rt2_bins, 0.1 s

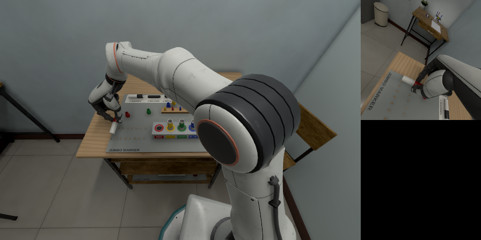R 364 560 918, 2 -11 -99, -10 99 -11, 0, tips 32 48 179, 29 85 179, 8 51 103, -13 47 96, -28 48 88. Camera 15 178 1434, 61 16 -78, 26 -97 0

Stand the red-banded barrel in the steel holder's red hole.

0 129 121 133 126 115 122 255 128 128 128 128 128 128 128 128 128 128 128 128 128 128 128
